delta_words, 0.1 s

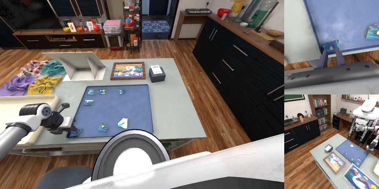R -400 552 163, 0 100 0, 100 0 9, 25. Base. Camera 612, 0 80 60, 100 0 0

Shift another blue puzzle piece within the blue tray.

R down 6 B500500500
